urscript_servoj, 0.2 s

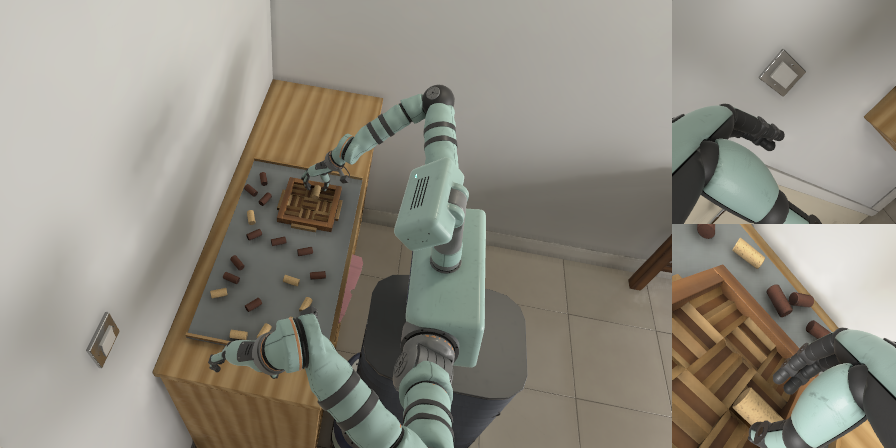R joints 17 109 -37 120 68 -31 60, 423 -428 58, -3 1 -100, 100 2 -3, 37, tips 12 15 104, 17 64 106, 3 65 106. L joints 29 125 18 103 147 -98 59, 404 353 455, 0 0 -100, -100 0 0, 81, tips 13 10 103, 18 -89 104, 3 -90 105. Torso joints 205. Base. Camera 242 696 1367, 6 -60 -80, -98 -18 7
servoj([0.3029, 1.9028, -0.6388, 2.1030, 1.1826, -0.5434, 1.0491]) # right
rq_move(138) # right
set_thumb([0.012, 0.015, 0.104]) # right
set_index([0.017, 0.064, 0.106]) # right
set_middle([0.003, 0.065, 0.106]) # right
servoj([0.5069, 2.1777, 0.3215, 1.7922, 2.5619, -1.7065, 1.0252]) # left
rq_move(0) # left
set_thumb([0.013, 0.010, 0.103]) # left
set_index([0.018, -0.089, 0.104]) # left
set_middle([0.003, -0.090, 0.105]) # left
set_torso([0.205])
set_base([0.000, 0.000, 0.0000])

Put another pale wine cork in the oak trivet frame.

servoj([0.3465, 1.8895, -0.6119, 2.1561, 1.2875, -0.5660, 0.8806]) # right
rq_move(134) # right
set_thumb([0.012, 0.014, 0.104]) # right
set_index([0.017, 0.065, 0.105]) # right
set_middle([0.003, 0.065, 0.105]) # right
servoj([0.5038, 2.1793, 0.3225, 1.7915, 2.5619, -1.7039, 1.0237]) # left
set_base([0.000, 0.000, 0.0003])
